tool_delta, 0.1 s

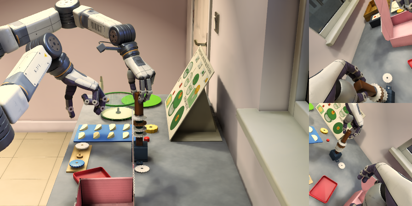R -199 470 1238, 0 100 0, 90 0 44, 58, tips 15 10 124, 24 83 126, 6 83 125, -10 40 66, -21 39 60. L -52 508 1469, 0 100 0, -65 0 76, 18, tips 14 -30 124, 23 -63 125, 6 -63 125, -10 -42 56, -22 -42 51. Base. Camera 736, 0 34 94, 100 0 0

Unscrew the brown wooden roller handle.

R500500500500500500501t500500500i500500500m500500500r500500500l501500500 L500500500500500456485t502480493i499510497m500511496r500500500l500500500
